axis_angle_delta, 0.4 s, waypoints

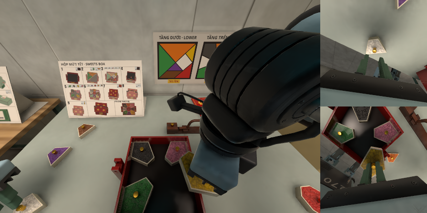R 304 -88 198, -1 0 -100, 85 -53 0, 13. L 255 394 81, -28 -9 -96, 32 -95 0, 30. Base. Head 0 41. Camera 219 0 450, 75 0 -66, 0 -100 0

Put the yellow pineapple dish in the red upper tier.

right position: -2.1 3.1 -6.6; rotation: 0.04 0.00 1.00 10.0; gripper: 0.0
left position: 0.0 0.0 0.0; rotation: -0.23 -0.86 0.46 0.1
base: 0.0 0.0 0.0
